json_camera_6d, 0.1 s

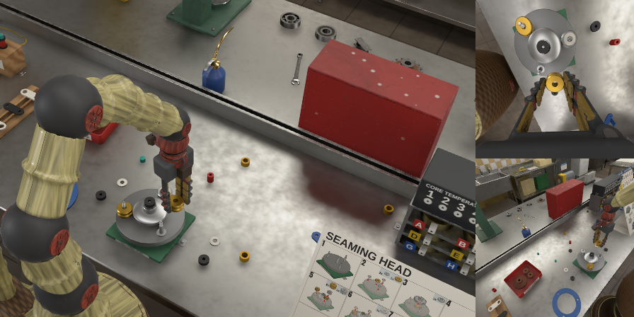R -161 107 1669, -5 67 74, 68 -52 51, 40. Base. Camera 1467, 5 -68 -73
{"arm": {"position": [-0.161, 0.107, 1.669], "rotation": [-0.728, -0.528, 0.437, 0.684, -0.517, 0.515], "gripper": 0.040}, "base": [0.000, 0.000, 0.000]}

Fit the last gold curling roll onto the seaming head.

{"arm": {"position": [-0.193, 0.126, 1.656], "rotation": [-0.556, -0.631, 0.541, 0.830, -0.380, 0.409], "gripper": 0.032}, "base": [0.000, 0.000, 0.000]}
